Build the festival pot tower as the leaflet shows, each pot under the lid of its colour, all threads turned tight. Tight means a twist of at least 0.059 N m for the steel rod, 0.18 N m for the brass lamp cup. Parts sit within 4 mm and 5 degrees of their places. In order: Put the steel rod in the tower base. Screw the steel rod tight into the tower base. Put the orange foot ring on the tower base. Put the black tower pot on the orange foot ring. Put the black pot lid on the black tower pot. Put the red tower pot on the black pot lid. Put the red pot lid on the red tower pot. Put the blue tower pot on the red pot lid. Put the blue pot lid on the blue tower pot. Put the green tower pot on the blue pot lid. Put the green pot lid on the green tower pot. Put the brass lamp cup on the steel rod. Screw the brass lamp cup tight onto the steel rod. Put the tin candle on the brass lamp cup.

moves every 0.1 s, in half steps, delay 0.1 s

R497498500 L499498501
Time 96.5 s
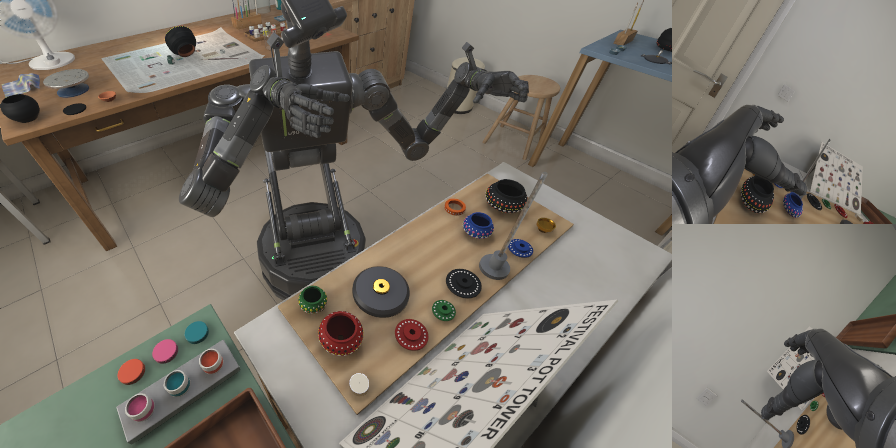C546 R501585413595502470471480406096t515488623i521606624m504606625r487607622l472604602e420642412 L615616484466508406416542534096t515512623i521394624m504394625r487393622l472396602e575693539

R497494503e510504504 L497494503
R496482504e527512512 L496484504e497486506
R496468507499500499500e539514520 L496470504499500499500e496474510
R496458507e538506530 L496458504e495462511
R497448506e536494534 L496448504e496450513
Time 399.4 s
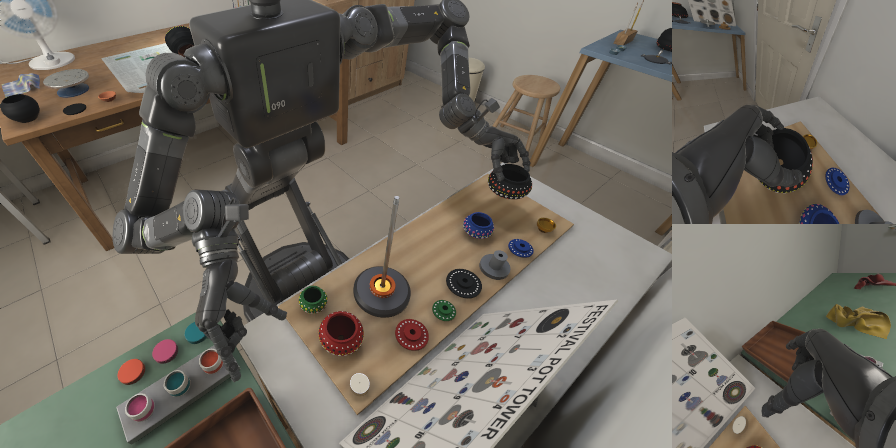C546 R471629310564567462449500414068t515491624i515603625m506544574r490540566l479539559e394641379 L617643435527568432407500463049t515497624i515409625m506456563r491459557l479460552e581582530

L425428437500528500500
L425428437500530500500r500498499l500499499
L425426437500530500500
L426428438500528500500
L425426437500528500500
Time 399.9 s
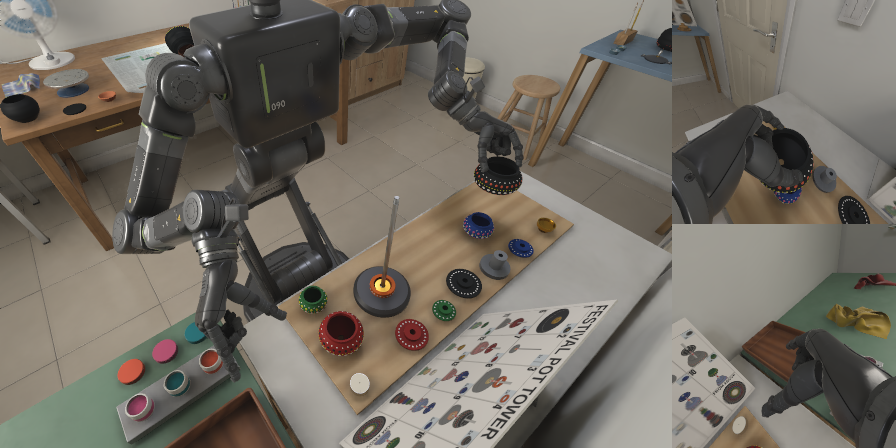C546 R471629310564567462449500414068t515491624i515603625m506544574r490540566l479539559e394641379 L599626421511568428401500485050t515497624i515409625m506455562r490457556l478459551e583584527

L425428437500528500500e523518453
L425426437499528499500e526516444
L426428438499528499500
L426428438500528500500
L425428437500528500500
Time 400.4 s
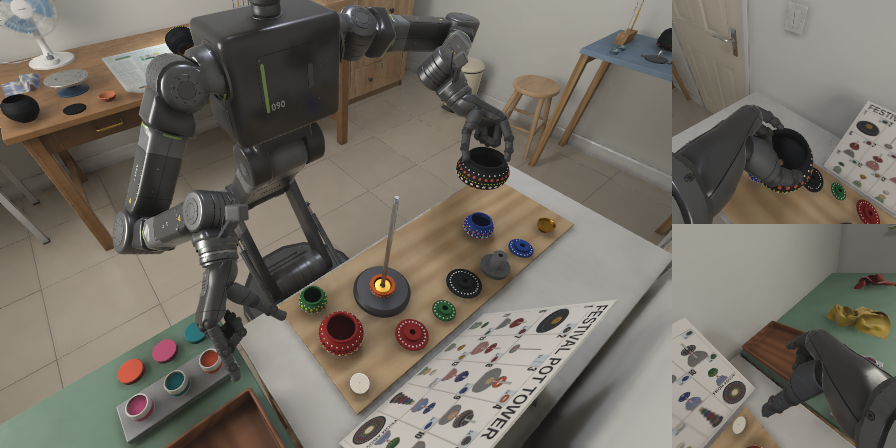C546 R471629310564567462449500414068t515491624i515603625m506544574r490540566l479539559e394642379 L582611407496568427400501506050t515497624i515409625m506455562r490457556l478458551e588588516

L426428435500528500500
L426428435500528500500
L426428438499528501500e514488398
L425430437499528501500e510480396
L426438438500526500500e503478395
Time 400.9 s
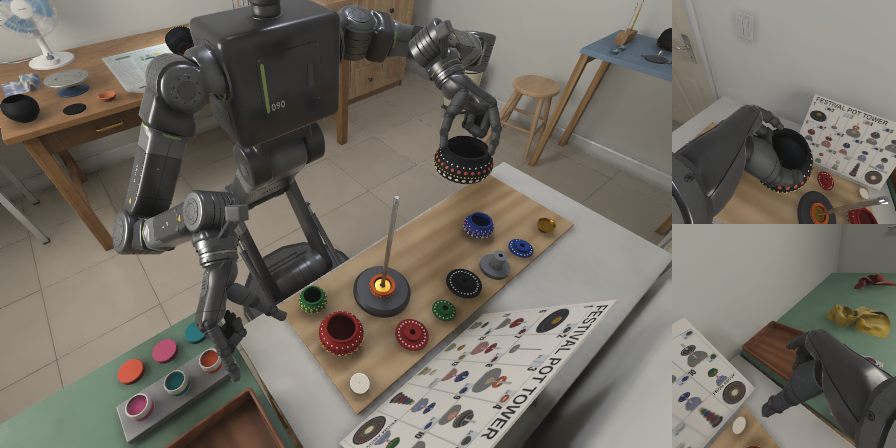C546 R471629310564567462449500414068t515491624i515603625m506544574r490540566l479539559e394642379 L563594392479568430404500529050t515497624i515409625m506455562r490457556l478458551e593590492

L425450440500524500500e496482397
L429466444500520500500e491486405
L435482446500514500500e487492413
L438492449497512500500e483496423
L435496449497512500500
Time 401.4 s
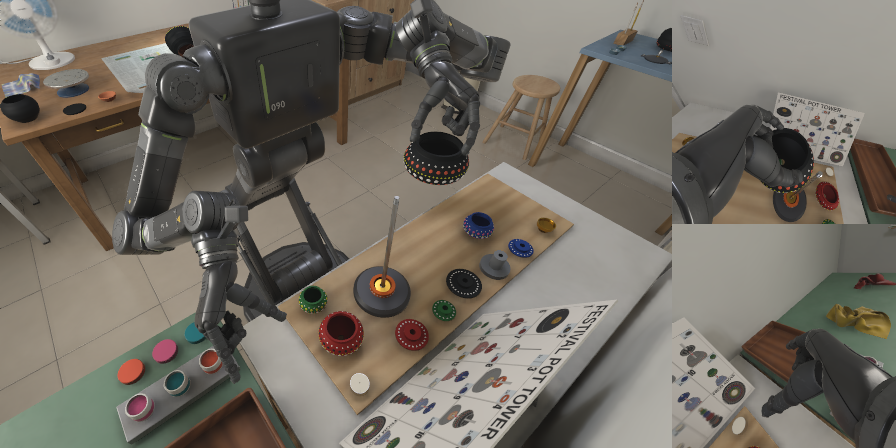C546 R471629310564567462449500414068t515491624i515603625m506544574r490540566l479539559e394642379 L545584378467568435411500546050t515497624i515409625m506455562r490457556l478458551e592586468

L435500449497512500500
L441502455500510500500
L454500464500508500500
L473498479
L488498492
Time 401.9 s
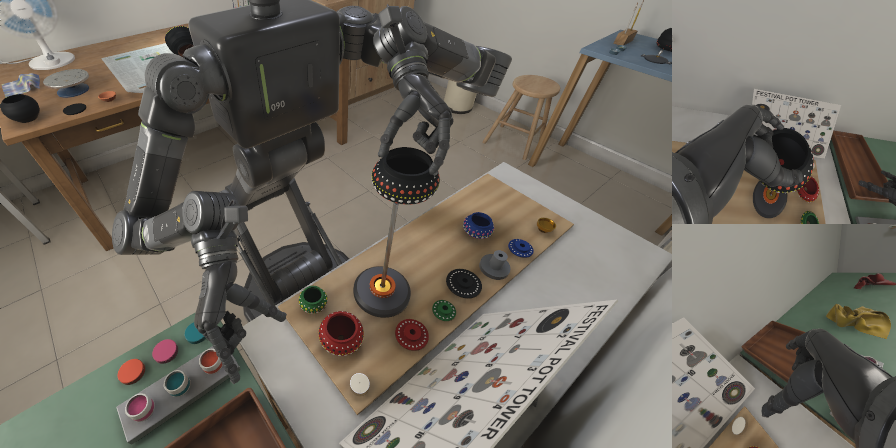C546 R471629309564567462449500414068t515491624i515603625m506544574r490540566l479539559e394641379 L530584367461568438415500553050t515497624i515409625m506455562r490457556l478458551e586586452

hold
hold
hold
hold
hold
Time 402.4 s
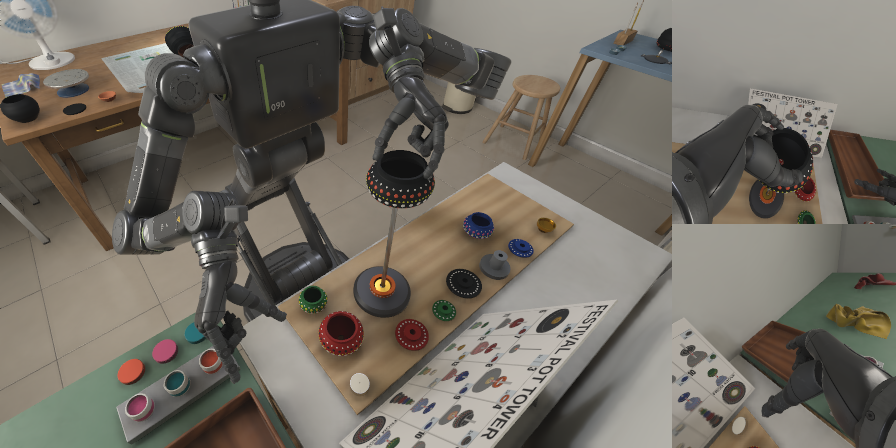C546 R471629310564567462449500414068t515491624i515603625m506544574r490540566l479539559e394641379 L529584365461568438416500554050t515497624i515409625m506455562r490457556l478458551e585586450

L500498506
L502498507
hold
hold
hold
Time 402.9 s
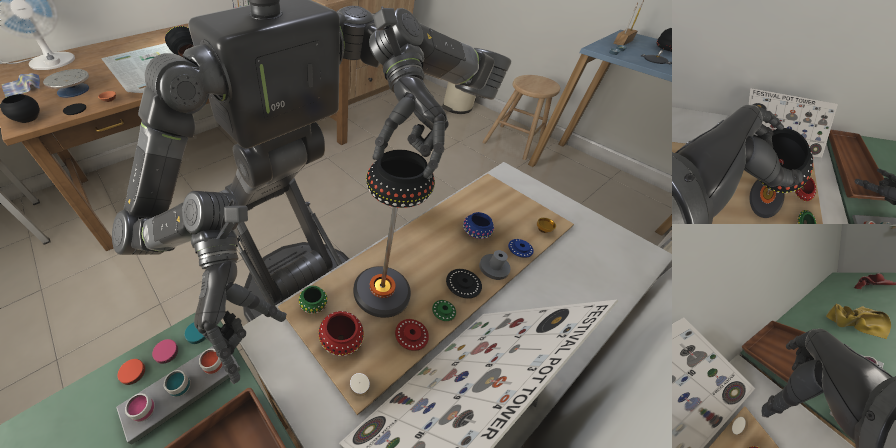C546 R471629310564567462449500414068t515491624i515603625m506544574r490540566l479539559e394641379 L529584366461568438416500554050t515497624i515409625m506455562r490457556l478458551e585586450

hold
hold
L500500503
L500504503
L500508503
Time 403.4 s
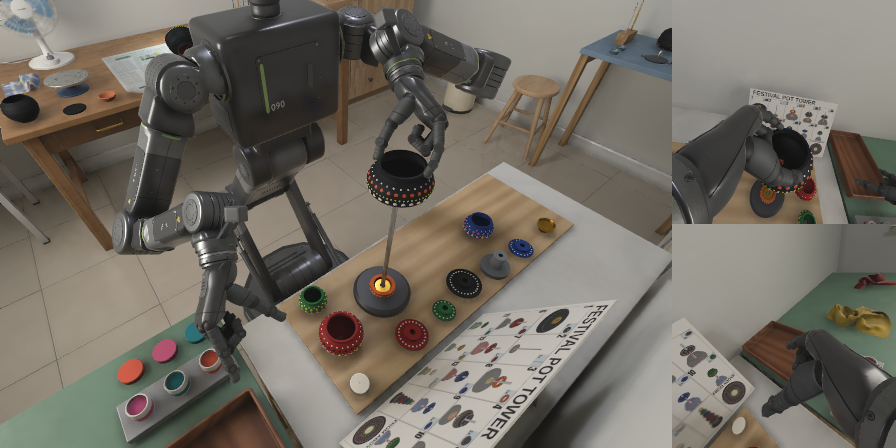C546 R471629310564567462449500414068t515491624i515603625m506544574r490540566l479539559e394641379 L529584366461568438416500554050t515497624i515409625m506455562r490457556l478458551e585586450

L501510501
L501510501
L500508503
L500506503
L500504503
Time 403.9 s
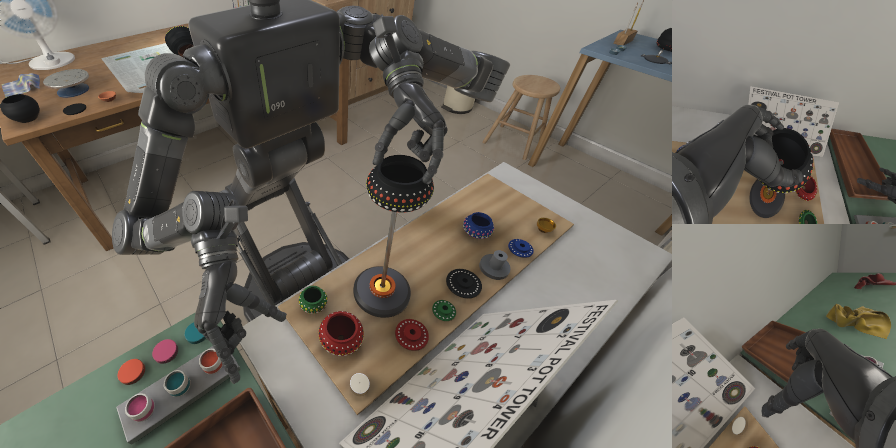C546 R471629310564567462449500414068t515491624i515603625m506544574r490540566l479539559e394641379 L529587366461568438416500554050t515497624i515409625m506455562r490457556l478458551e585588451

Lt503485500
hold
hold
L500516503
L500538503e502518513
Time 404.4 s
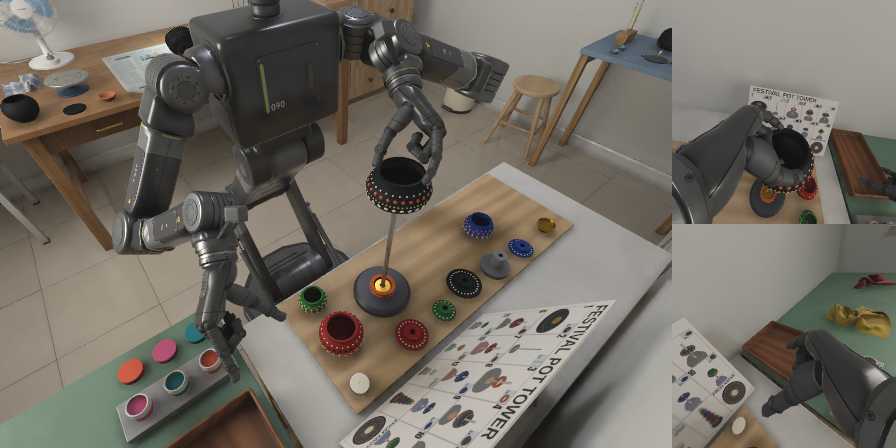C546 R471629310564567462449500414068t515491624i515603625m506544574r490540566l479539559e394641379 L529588366461568438416501554050t516497625i515409625m506455562r490457556l478458551e585589451

L502564504e502534521
L503576503e501546525
L502590504t500485500e496558527
L500592503e496554527
L500592503e495552528
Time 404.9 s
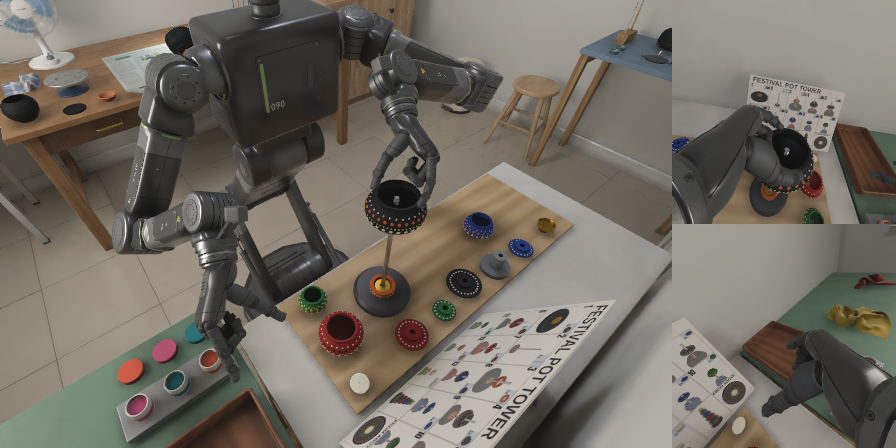C546 R471629310564567462449500414068t515491624i515603625m506544574r490540566l479539559e394641379 L529605366461568438416500554050t516497625i515409625m506455562r490457556l478458551e585600457

L501592501e492550528
L500590503e489550529
L500590503e488548527
L500592503e485548527
L501592501e485544527
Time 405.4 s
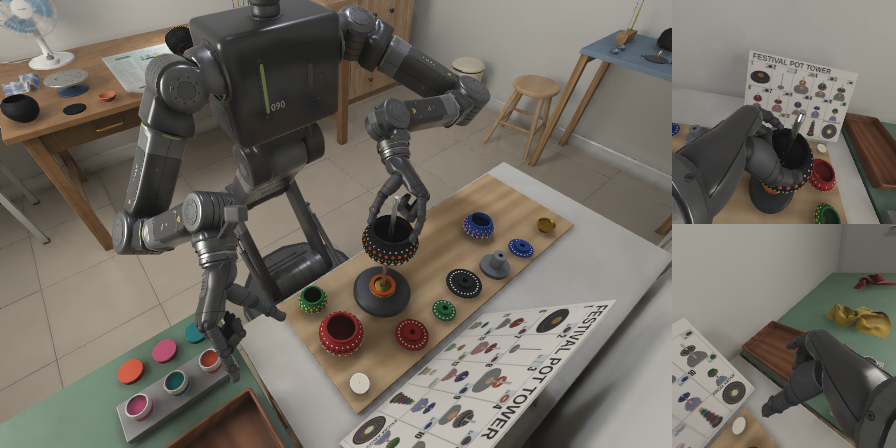C546 R471629310564567462449500414068t515491624i515603625m506544574r490540566l479539559e394642379 L529626366461568438416501554050t515497624i515409625m506455562r490457556l478458551e583610462

L501592501e484542526
L501588501e484540523
L500578503e485536519
L500560503e486528514
L500540503e490518510
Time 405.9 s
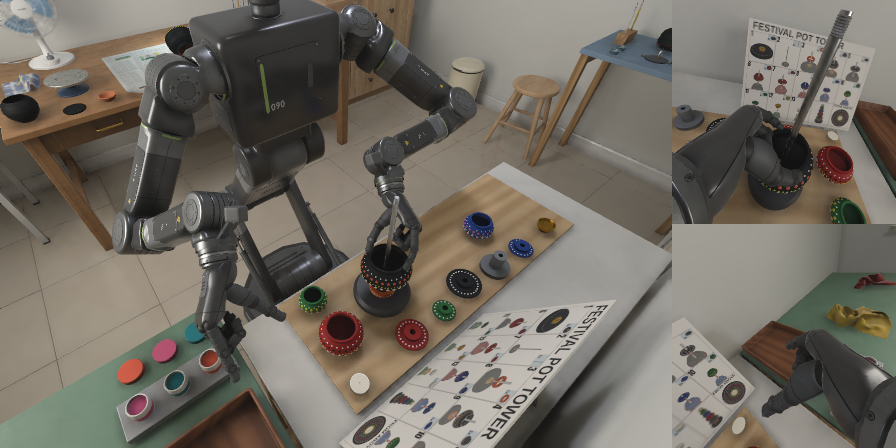C546 R471629310564567462449500414068t515491624i515603625m506544574r490540566l479539559e394642379 L529648366461568438416501554050t515497624i515409625m506455562r490457556l478458551e579620468

L501524501
L500512503
hold
L501498501
hold
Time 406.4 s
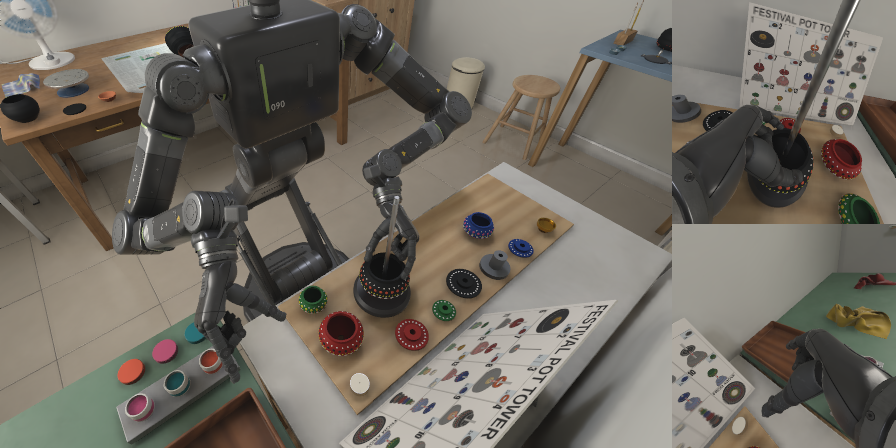C546 R471629310564567462449500414068t515491624i515603625m506544574r490540566l479539559e394641379 L529654366461568438416501554050t515497624i515409625m506455562r490457556l478458551e578622470

hold
hold
R501482501
R501462501
R500434503
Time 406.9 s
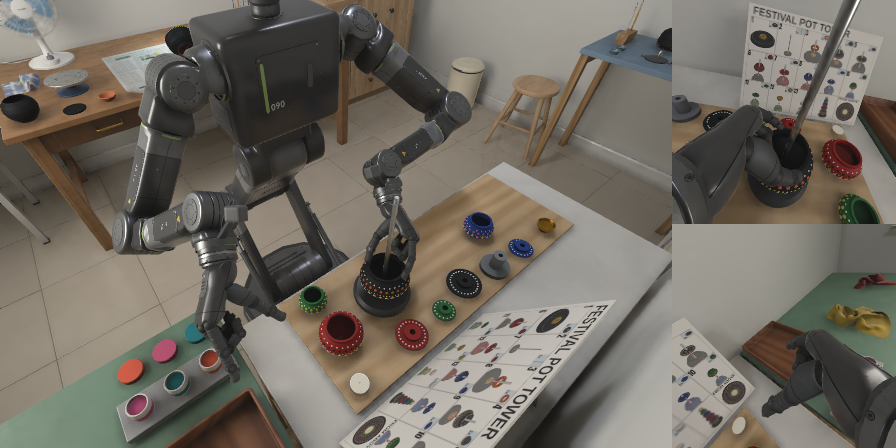C546 R471628310564567462449500414068t515491624i515603625m506544574r490540566l479539559e394641378 L529654366461568438416501554050t515497624i515409625m506455562r490457556l478458551e578622470

R499414501
R501398501e535460431
R501388501
R501386501
R501388501
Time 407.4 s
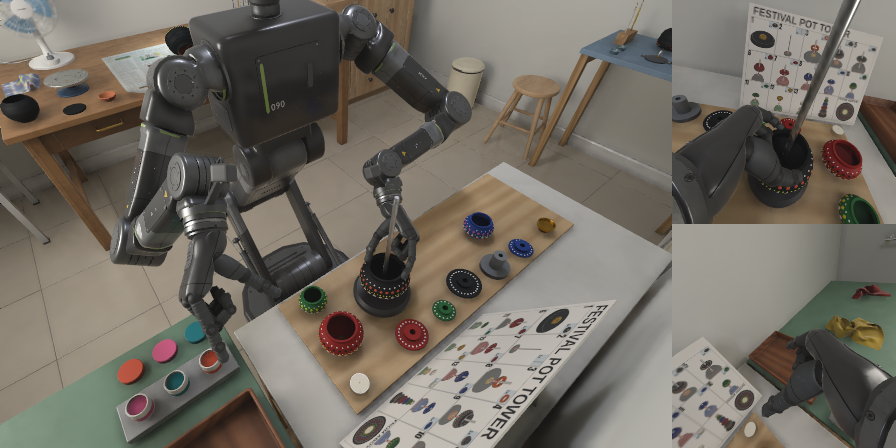C546 R471606310564567462449500414068t515491624i515603625m506544574r490540566l479539559e404632362 L529654366461568438416501554050t515497624i515409625m506455562r490457556l478458551e578622470

R501394501
R500406503e537434441
R500428503e506434453
R499450501e482440466
R499474501e478462482
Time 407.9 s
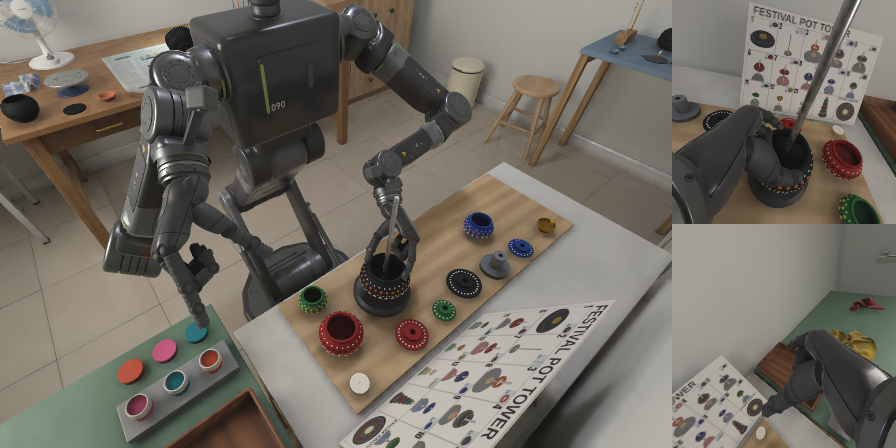C546 R471585310564567462449500414068t515491624i515603625m506544574r490540566l479539559e411619350 L529654366461568438416500554050t515497624i515409625m506455562r490457556l478458551e578623470

hold
R500496503
hold
hold
hold
R502498504
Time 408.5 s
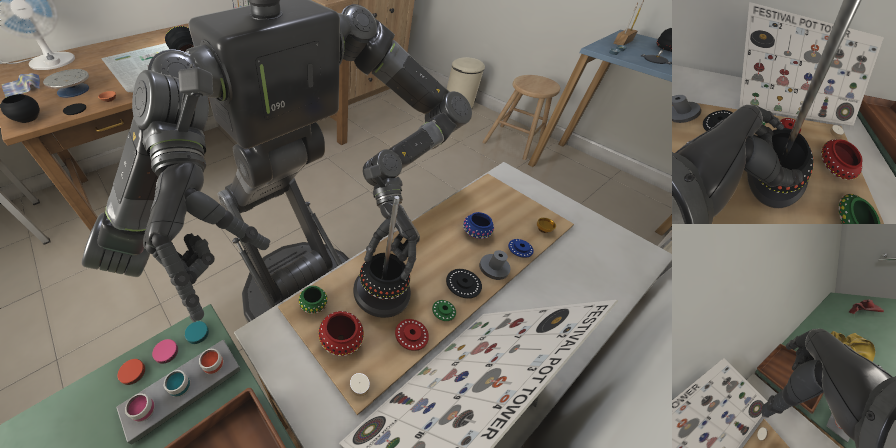C546 R471582309564567462449500414068t515491624i515603625m506544574r490540566l479539559e408615348 L529654366461568438416500554050t515497624i515409625m506455562r490457556l478458551e578622470

R507498504500498500500
R523498508501496499500
R546496513504490496500e527494492
R574494521507486493500e539488488
R598492530510480490500e553480485
R621488544512474490500e570474481
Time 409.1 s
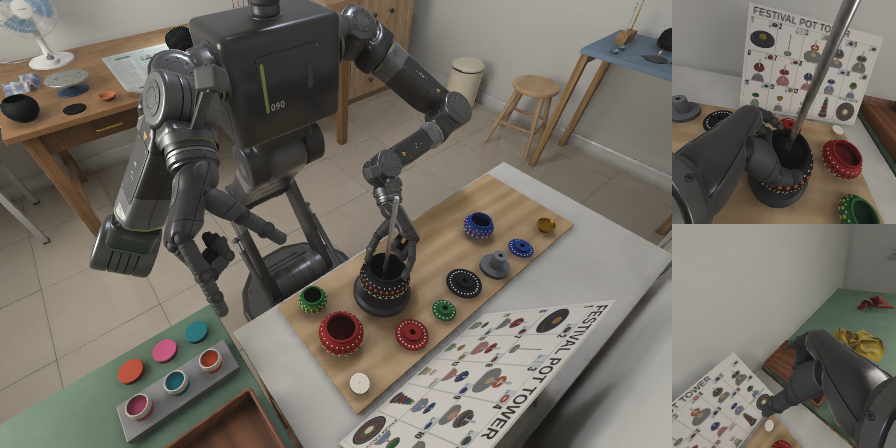C546 R479582311568566468454503411068t515491624i515603625m506544574r490540566l479539559e413614346 L529654366461568438416501554050t515497624i515409625m506455562r490457556l478458551e578622470

R640482562512470490500e584466481
R653476580511468491500e594452482
R659474597510468496500e599442486
R660474613508466500500e606428493
R653474626506468503500e603418499
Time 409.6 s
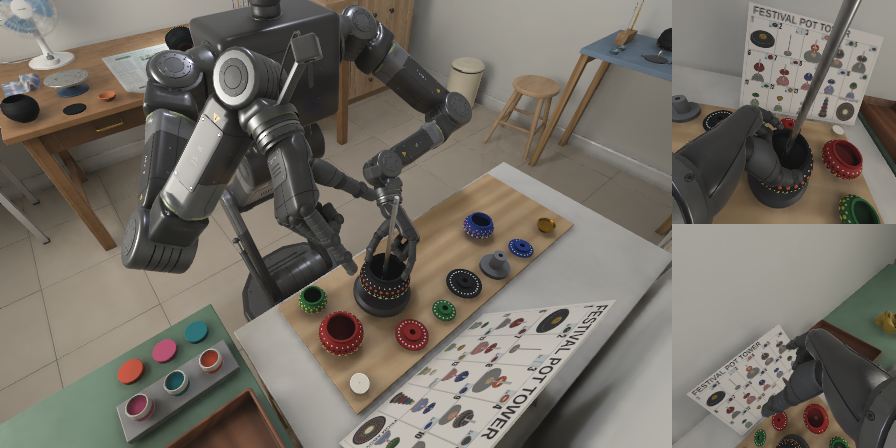C546 R513578327577563491476515404068t515491624i515603625m506544574r490540566l479539559e433604342 L529654366461568438416500554050t515497624i515409625m506455562r490457556l478458551e578623469

R645478638503470506500e603408507
R629486640500476508500e598400516
R612494634497480511500e588396523
R592502621493486513500e580396532
R575506604489492514500e569398538
